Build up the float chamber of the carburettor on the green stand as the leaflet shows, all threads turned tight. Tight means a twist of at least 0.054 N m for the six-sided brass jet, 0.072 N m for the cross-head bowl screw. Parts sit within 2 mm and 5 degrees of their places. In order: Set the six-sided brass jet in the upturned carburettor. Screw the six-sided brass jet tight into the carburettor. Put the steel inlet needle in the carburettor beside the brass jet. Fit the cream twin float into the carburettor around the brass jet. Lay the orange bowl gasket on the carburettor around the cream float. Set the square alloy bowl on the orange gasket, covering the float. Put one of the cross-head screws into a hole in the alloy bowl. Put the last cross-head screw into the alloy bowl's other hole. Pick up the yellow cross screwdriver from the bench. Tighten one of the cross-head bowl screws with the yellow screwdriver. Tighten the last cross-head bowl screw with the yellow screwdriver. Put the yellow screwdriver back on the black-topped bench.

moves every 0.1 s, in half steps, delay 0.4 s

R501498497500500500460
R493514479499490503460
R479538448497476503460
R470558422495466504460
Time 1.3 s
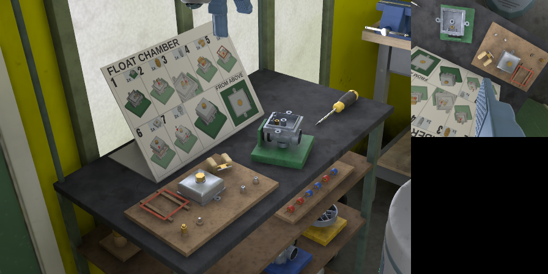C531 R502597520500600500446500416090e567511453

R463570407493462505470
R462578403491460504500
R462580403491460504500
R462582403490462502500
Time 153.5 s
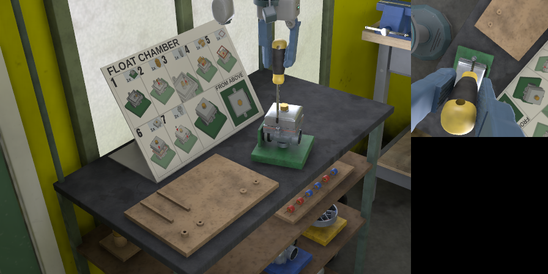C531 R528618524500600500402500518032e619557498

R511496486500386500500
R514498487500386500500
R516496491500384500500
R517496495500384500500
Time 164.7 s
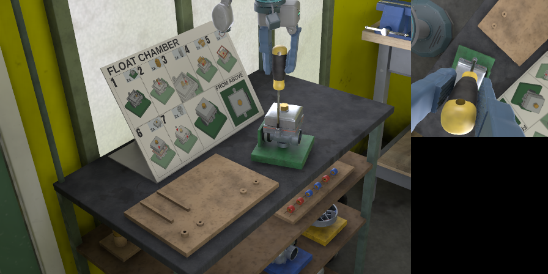C531 R529622524501600499413501550032e620557498

R512502501500568500500
R506502499502536499500
hold
R502502499502502499500
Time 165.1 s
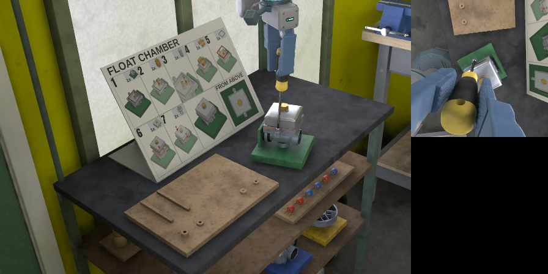C531 R532622526500600500478500598032e622556498

hold
hold
R503494501
R503488501501496502500
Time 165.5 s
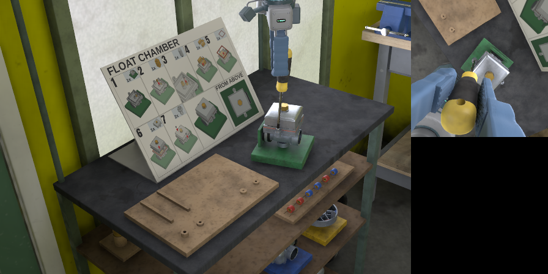C531 R533622526500600500501500600032e623555498

R500482500501476502500
R497480499501452502500
R491486500500420500500
R488492499500398500500
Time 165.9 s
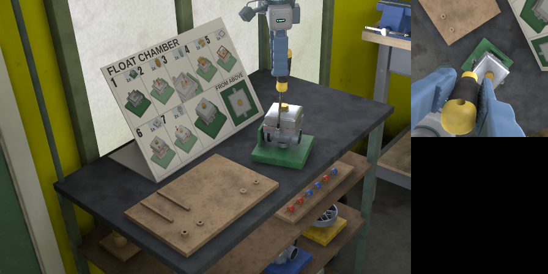C531 R533621526500600500500500600032e623555498

R487494495500388500500
R489496490498384501500
R492496486498384501500
R496498486498386501500
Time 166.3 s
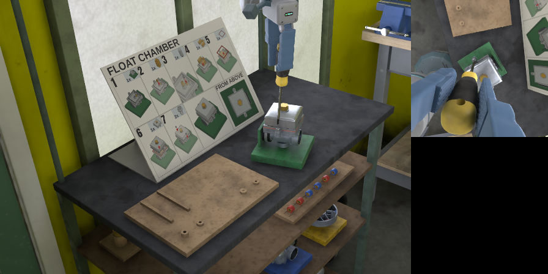C531 R530619526500600500440500580032e621556498

R498496486500386500500
R500498485500384500500
R504498485498384501500
R509496485498384501500
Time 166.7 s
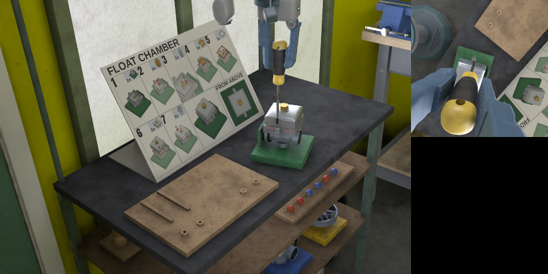C531 R528619523500600500400500508032e620557498

R511496486500384500500
R514496487500384500500
R516498491499384498500
R517498495499384498500
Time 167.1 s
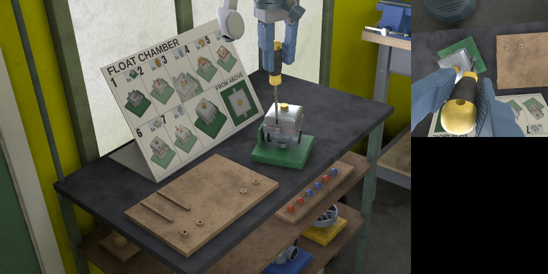C531 R528619520500600500422500438032e621556497

R517496499500384500500
R518496501498384501500
R519496505500384500500
R518498507500386500500
